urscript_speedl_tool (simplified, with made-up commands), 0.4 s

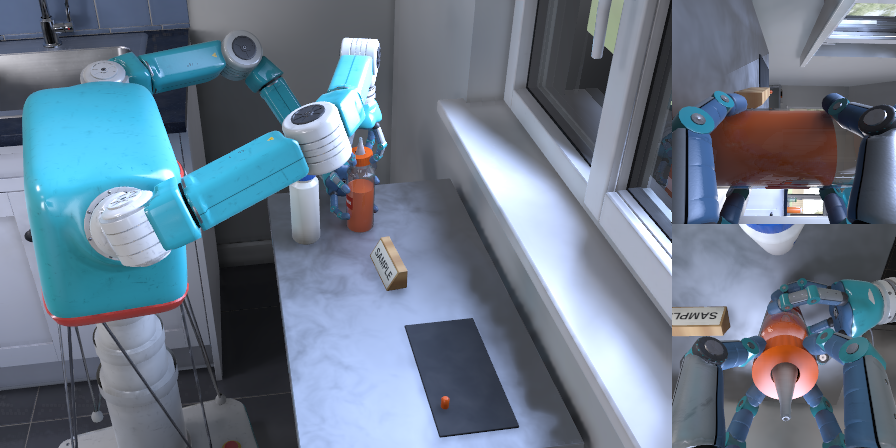R 37 787 1382, 0 100 1, 52 -1 85, 45, tips 0 -28 123, 30 0 122, 0 30 122, -29 0 122. L 37 895 1383, 44 0 -90, 64 -69 32, 80, tips 0 49 123, 48 0 123, 0 -45 124, -46 0 124. Base. Camera 968, -1 57 82, 100 2 0

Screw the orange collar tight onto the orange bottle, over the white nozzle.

right: speedl(in_tool([-0.003, 0.003, 0.000, 0.00, -0.01, 1.32]), a=5)
right: rq_move(194)
right: set_thumb([0.000, 0.000, 0.000])
right: set_index([0.000, 0.000, 0.000])
right: set_middle([0.000, 0.000, 0.000])
right: set_ring([0.000, 0.000, 0.000])
left: speedl(in_tool([0.000, 0.000, 0.000, 0.00, 0.00, 0.00]), a=5)
left: rq_move(123)
left: set_thumb([0.000, 0.000, 0.000])
left: set_index([0.006, 0.000, 0.002])
left: set_middle([0.000, 0.000, 0.000])
left: set_ring([0.000, 0.000, 0.000])
set_base([0.000, 0.000, 0.000])
